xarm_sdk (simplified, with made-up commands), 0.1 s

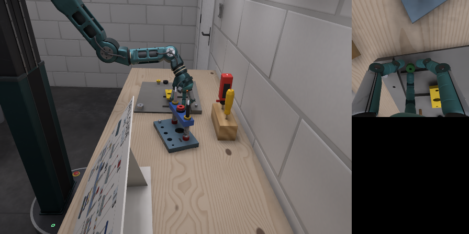R 595 -23 35, 5 2 -100, -75 67 -3, 30, tips 0 -24 152, 20 12 152, -20 12 152. Base. Camera 499 -1008 547, 6 86 -51, 100 -4 4
arm.set_servo_cartesian([594.7, -23.0, 35.3, -178.4, 2.6, -131.7])
arm.set_gripper_position(175)
arm.move_thumb(0.0, -23.8, 152.5)
arm.move_index(20.3, 11.7, 152.3)
arm.move_middle(-20.1, 11.6, 152.4)
base.move(0.0, 0.0, 0.0)

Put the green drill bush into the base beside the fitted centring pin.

arm.set_servo_cartesian([594.5, -23.3, 35.7, -178.4, 2.6, -131.7])
arm.set_gripper_position(167)
arm.move_thumb(0.0, -21.4, 152.4)
arm.move_index(18.3, 10.7, 152.2)
arm.move_middle(-18.1, 10.9, 152.4)
base.move(0.1, 0.0, 0.0)
